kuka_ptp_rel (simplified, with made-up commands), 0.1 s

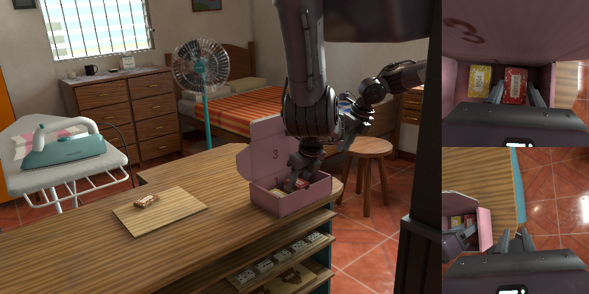R joints -30 29 -2 108 -35 -43 55, 340 -245 111, 34 17 -93, 0 -98 -18, 24. L joints -1 -5 -56 66 36 -51 24, 363 -64 36, 37 0 -93, 0 -100 0, 48. Torso joints 927. Base. Camera -380 659 553, 80 -48 -35, -54 -84 -9

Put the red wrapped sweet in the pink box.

L: PTP_REL {A1 -0.01, A2 -0.01, A3 0.03, A4 -0.05, A5 -0.04, A6 0.05, A7 0.02}
L: GRIP(53.4)
